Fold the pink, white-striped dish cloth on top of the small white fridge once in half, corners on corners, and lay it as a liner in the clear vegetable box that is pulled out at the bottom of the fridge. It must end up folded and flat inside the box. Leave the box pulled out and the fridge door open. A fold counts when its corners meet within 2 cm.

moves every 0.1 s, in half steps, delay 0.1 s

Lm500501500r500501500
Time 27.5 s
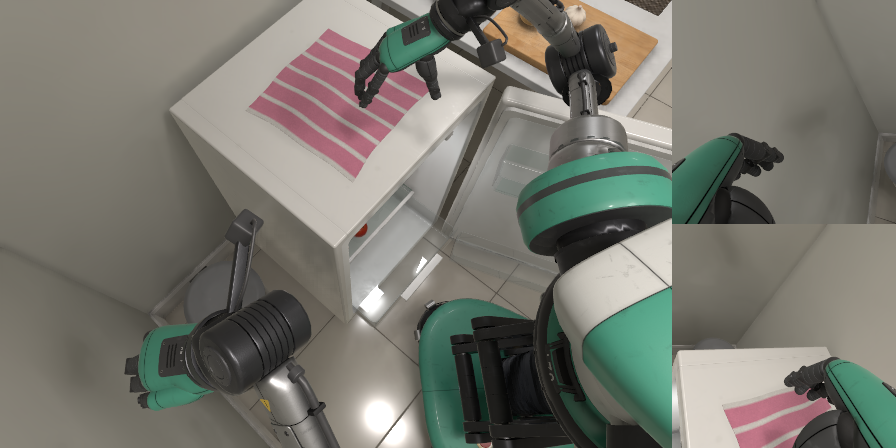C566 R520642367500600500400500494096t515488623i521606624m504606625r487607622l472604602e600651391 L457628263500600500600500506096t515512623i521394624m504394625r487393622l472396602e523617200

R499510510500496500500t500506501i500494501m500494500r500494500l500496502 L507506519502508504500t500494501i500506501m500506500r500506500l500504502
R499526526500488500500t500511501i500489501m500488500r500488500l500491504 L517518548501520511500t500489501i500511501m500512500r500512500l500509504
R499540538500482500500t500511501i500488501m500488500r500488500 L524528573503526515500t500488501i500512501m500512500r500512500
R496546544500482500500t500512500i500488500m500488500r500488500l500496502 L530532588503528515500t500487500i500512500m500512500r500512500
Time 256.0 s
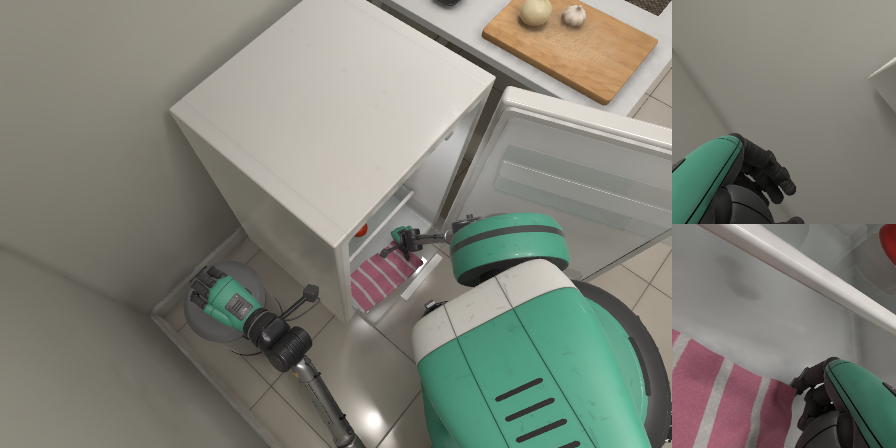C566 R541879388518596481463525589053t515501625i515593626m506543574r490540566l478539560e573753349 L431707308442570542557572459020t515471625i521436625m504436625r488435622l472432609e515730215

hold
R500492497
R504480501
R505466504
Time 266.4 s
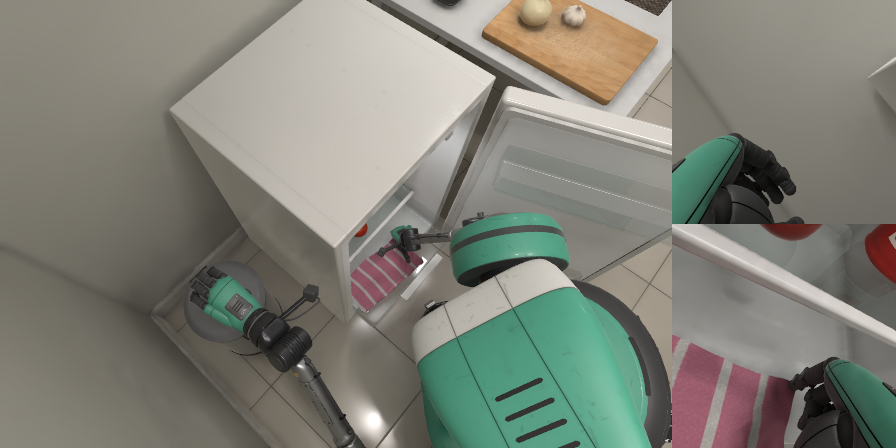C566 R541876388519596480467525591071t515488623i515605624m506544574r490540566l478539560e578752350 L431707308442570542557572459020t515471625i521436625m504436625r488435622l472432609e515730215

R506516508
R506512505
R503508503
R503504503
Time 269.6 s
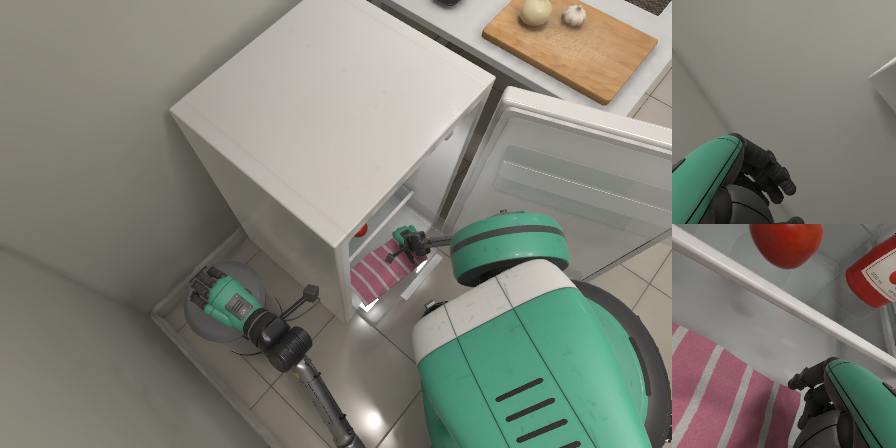C566 R541867383515598491454515588071t515488623i515605624m506544574r490540566l478539560e593748350 L431707308442570542557572459020t515471625i521436625m504436625r488435622l472432609e515730215

R450490444510476513500
R452490443511478515500e507512464
R456490447510480513500
R470494467505486510500
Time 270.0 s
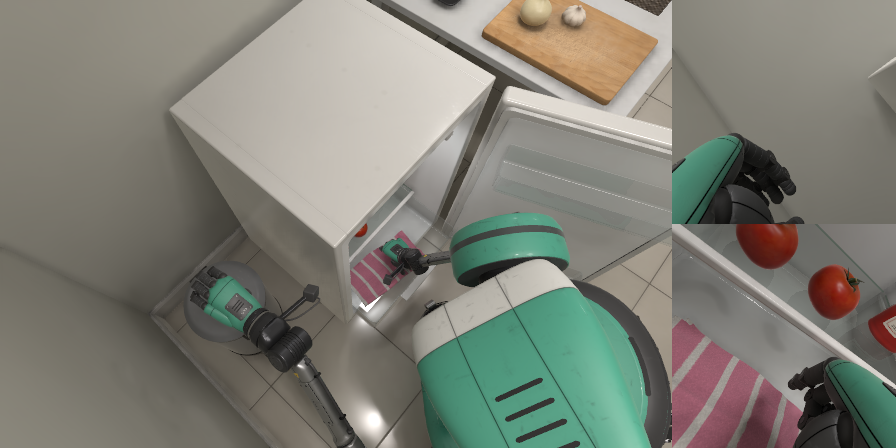C566 R530865372506600501439503579071t515488623i515605624m506544574r490540566l478539560e595750342 L431708308442570542557572459020t515471625i521436625m504436625r488435622l472432609e515730215

R489498488
hold
hold
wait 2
R481512494493490496500i500499500
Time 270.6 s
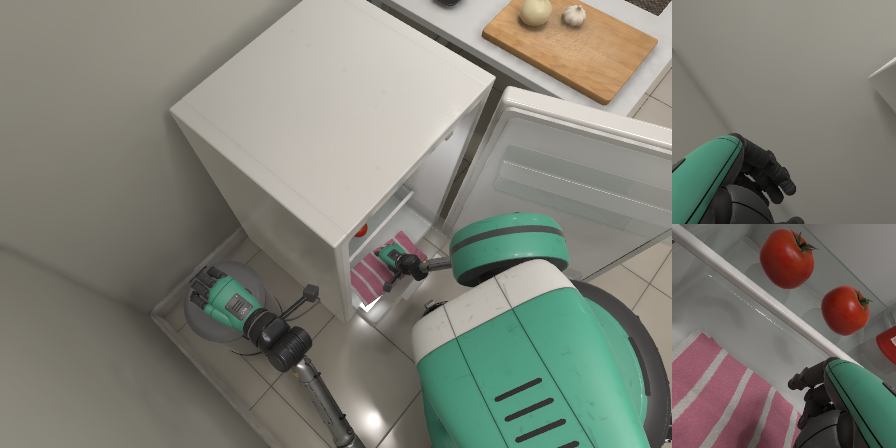C566 R527865369504600503436500577071t515488623i515605624m506544574r490540566l478539560e595751339 L431707308442570542557572459020t515471625i521436625m504436625r488435622l472432609e515730215

R461524485485478493500t500510503i500490503m500500499r500500499l501500499
R452528482481474492500t500502500i500499500m500500501r500500501l501500500
R455528482482474490500t500504501i500496501m500500501r500500501
R453526484482474490500t500503500i500497500
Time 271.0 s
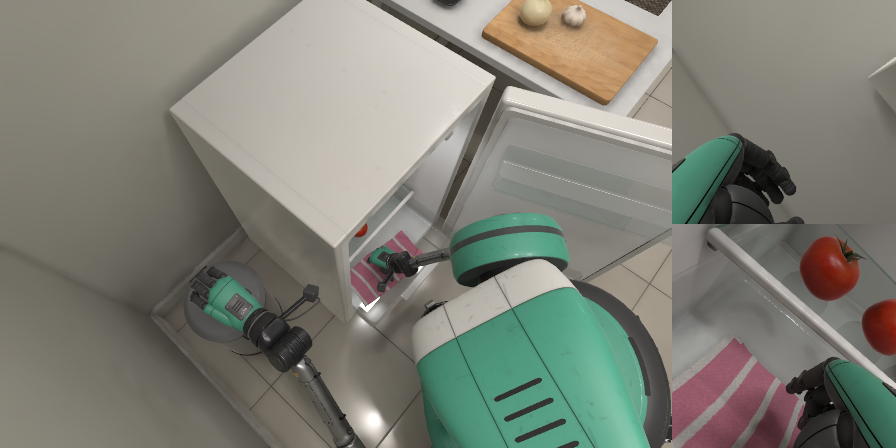C566 R519870365509599493425511565063t515493624i515599626m506544574r490540566l479539559e587752345 L431707308442570542557572459020t515471625i521436625m504436625r488435622l472432609e515730215

R456526486484476489500t500505500i500499499
R470530495491486492500t500504500m500500499
R484534500t500503499i500501498
R494532498t500504500i500497498
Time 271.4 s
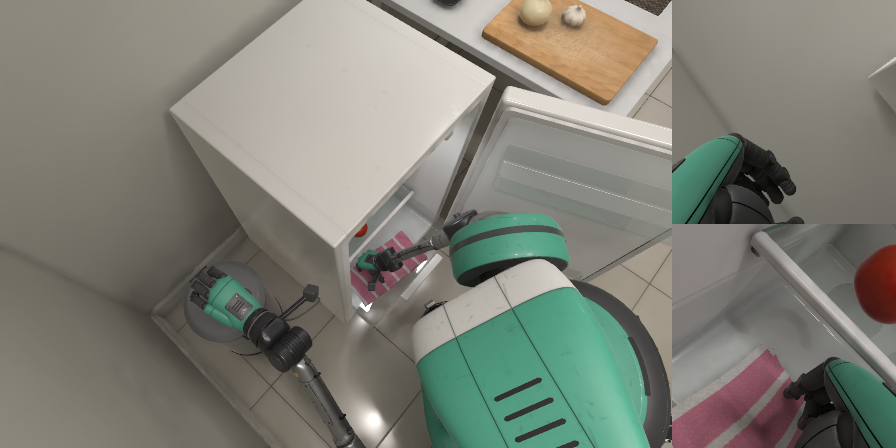C566 R512877362517598486418522553055t515498625i515593627m506544574r490540567l479539560e569752351 L431707308442570542557572459020t515471625i521436625m504436625r488435622l472432609e515730215

R497524497t500505500i500505499
R501514498t500510501i500497501r500500499
R504508498t501525499i501479500m500500497r500500497l500500498
R512508495t500500499i500499499m500500501r500500499l499500500
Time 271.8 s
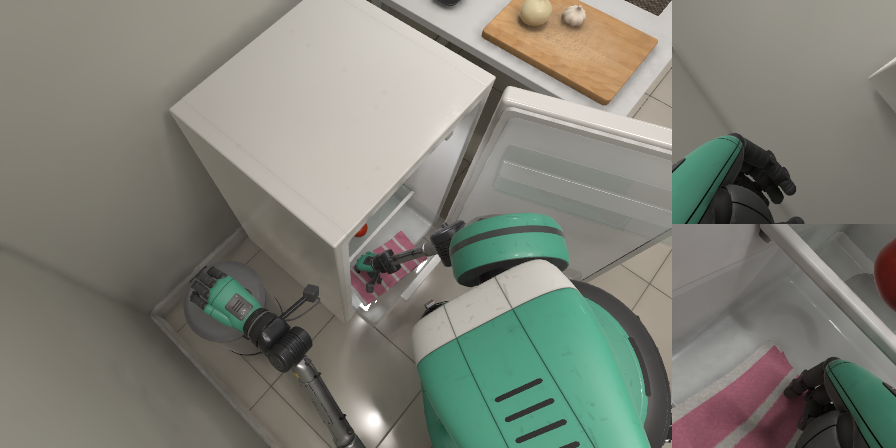C566 R511881363516598486418521553046t515507625i515593627m506544574r490540566l479539559e561754345 L431707308442570542556572459020t515471625i521436625m504436625r488435622l472432609e515730215

R523506491t500493499i500504498m500500501r500500501l500500501
R533502492t499489500i499507499
R541504493t500495500i499505499
R542504491
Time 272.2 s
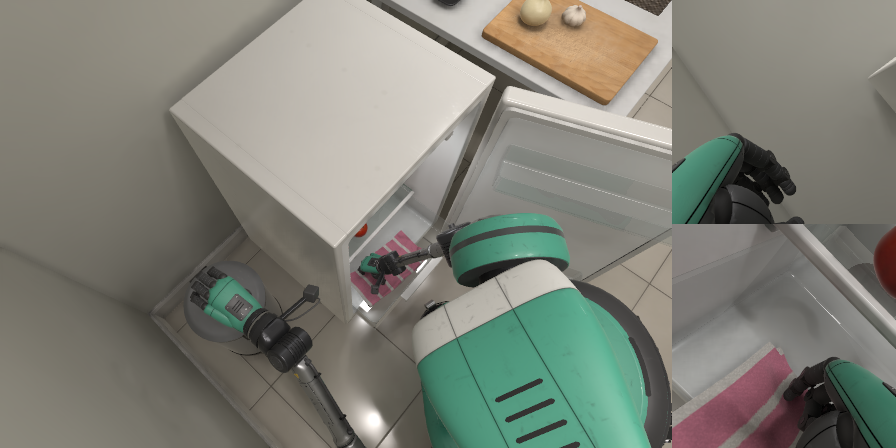C566 R515881361516598486418521553046t515506624i515590625m506544574r490540566l479539560e565755345 L431707308442570542557572459020t515471625i521436625m504436625r488435622l472432609e515730215

R540504490
R533504492i500498500
R524502494
R514496496i500497500
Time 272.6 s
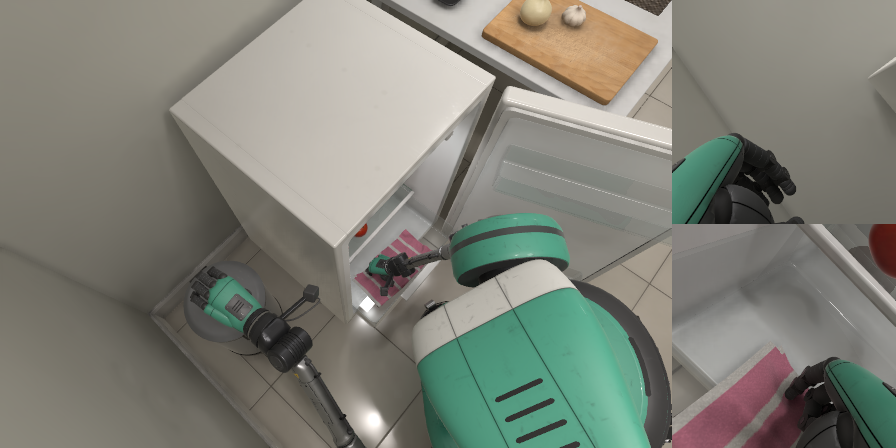C566 R522881360516598487418521553048t515504624i515592625m506544574r490540566l479539560e573755344 L431707308442570542557572459020t515471625i521436625m504436625r488435622l472432609e515730215

R501488498
R476474503
R454466505
R438476505
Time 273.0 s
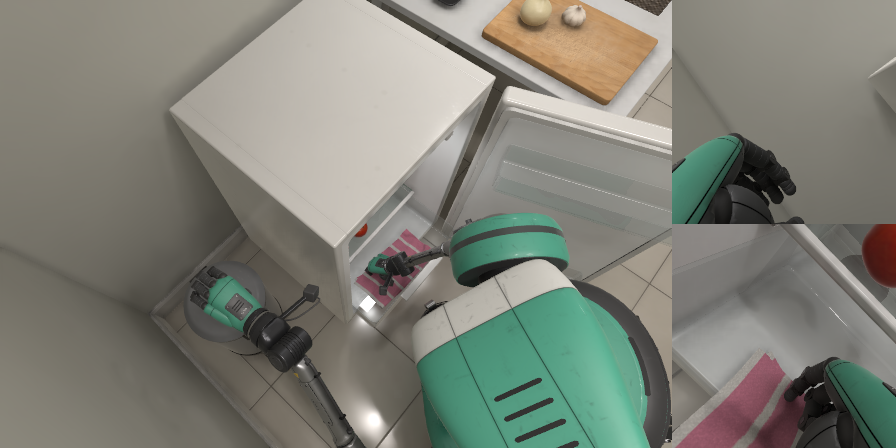C566 R519877360516598486418521553047t515504624i515589625m506544574r490540566l479539560e576754347 L431707308442570542557572459020t515471625i521436625m504436625r488435622l472432609e515730215

R429490503
R452498501
hold
R500498500
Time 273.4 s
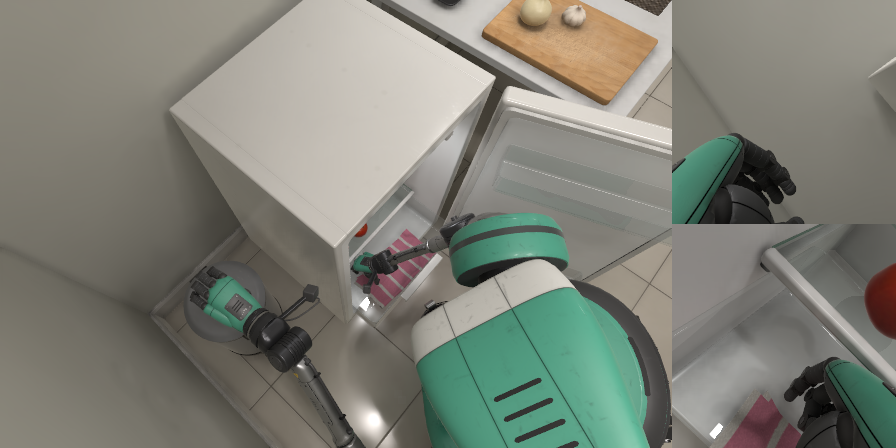C566 R509876360517598486418522553047t515504624i515589625m506544574r490540566l479539560e568753349 L431708308442570542557572459020t515471625i521436625m504436625r488435622l472432609e515730215

hold
hold
R497514492500494500500
R492526485500490500500
